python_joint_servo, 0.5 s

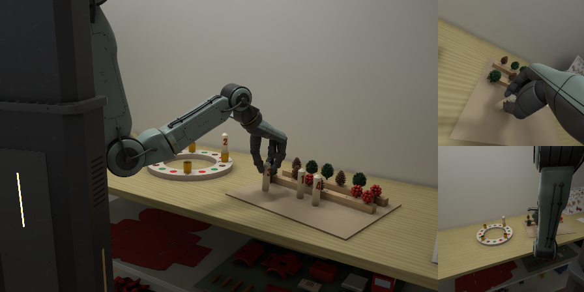R joints 48 4 113 3 -79 -4, 448 -363 96, 2 -2 -100, 73 -68 3, 12, tips 20 39 148, 30 68 149, 8 72 150, -13 49 73. Torso joints 647. Base. Camera -813 -559 506, 93 26 -26, 27 -96 1
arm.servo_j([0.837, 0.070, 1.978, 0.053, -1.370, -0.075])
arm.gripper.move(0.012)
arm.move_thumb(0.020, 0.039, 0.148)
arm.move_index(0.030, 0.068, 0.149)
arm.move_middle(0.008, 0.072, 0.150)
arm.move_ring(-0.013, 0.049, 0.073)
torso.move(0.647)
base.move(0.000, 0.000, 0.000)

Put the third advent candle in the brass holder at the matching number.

arm.servo_j([0.660, 0.040, 2.167, -0.044, -1.527, 0.058])
arm.gripper.move(0.000)
arm.move_thumb(0.021, 0.057, 0.143)
arm.move_index(0.029, 0.061, 0.147)
arm.move_middle(0.008, 0.062, 0.145)
arm.move_ring(-0.013, 0.050, 0.069)
